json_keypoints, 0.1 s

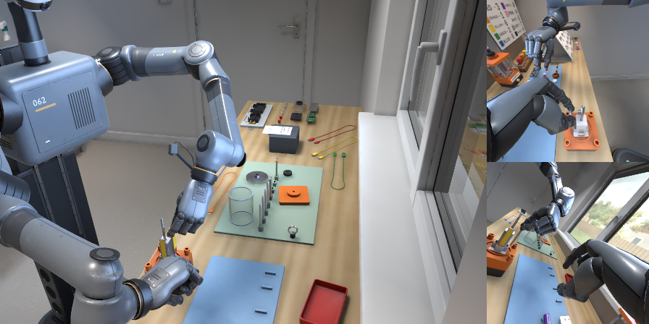R 694 -183 177, 4 50 -87, 8 86 50, 18, tips 17 23 123, 26 70 125, 6 44 75, -13 40 67. L 545 -52 171, -45 -21 -87, -62 78 13, 1, tips 16 -34 123, 25 -58 125, 6 -45 64, -14 -43 57. Base. Camera 1133 -595 797, -50 71 -49, 83 56 -3
{"right": {"points": [689.2, -242.4, 281.6, 692.3, -199.4, 168.0, 695.5, -166.6, 186.8], "thumb": [17.1, 22.5, 123.4], "index": [25.6, 70.2, 124.8], "middle": [5.6, 43.7, 75.0], "ring": [-13.1, 40.1, 66.6]}, "left": {"points": [598.6, -26.2, 275.6, 538.2, -43.5, 172.8, 551.0, -59.6, 170.1], "thumb": [16.4, -34.3, 123.4], "index": [24.5, -58.3, 124.9], "middle": [5.6, -44.9, 63.6], "ring": [-13.6, -42.9, 56.6]}, "base": [0.0, 0.0, 0.000]}

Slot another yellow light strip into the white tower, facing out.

{"right": {"points": [689.1, -242.2, 281.8, 692.2, -199.2, 168.2, 695.4, -166.5, 187.0], "thumb": [17.1, 22.7, 123.4], "index": [25.6, 70.4, 124.8], "middle": [5.6, 43.7, 75.6], "ring": [-13.1, 40.1, 67.1]}, "left": {"points": [592.9, -27.4, 273.8, 533.9, -45.7, 170.4, 546.5, -61.0, 167.9], "thumb": [19.5, -45.7, 120.1], "index": [23.6, -47.4, 120.7], "middle": [5.6, -45.0, 63.6], "ring": [-13.4, -42.5, 56.5]}, "base": [0.1, 0.0, 0.000]}
